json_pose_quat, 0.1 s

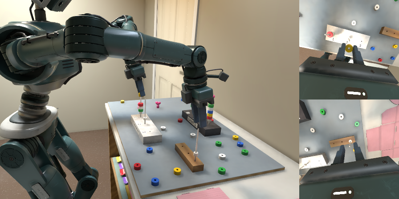R 585 -285 184, 21 5 -98, 22 -98 0, 28. L 412 -7 197, 25 6 -97, 23 -97 -1, 23. Base. Camera 367 -906 460, 8 95 -31, 100 -8 2
{"right": {"position": [0.585, -0.285, 0.184], "rotation": [0.012, -0.988, -0.109, -0.105], "gripper": 0.028}, "left": {"position": [0.412, -0.007, 0.197], "rotation": [0.018, -0.985, -0.115, -0.128], "gripper": 0.023}, "base": [0.000, 0.000, 0.000]}

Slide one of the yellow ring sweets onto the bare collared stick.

{"left": {"position": [0.421, -0.004, 0.194], "gripper": 0.019}}
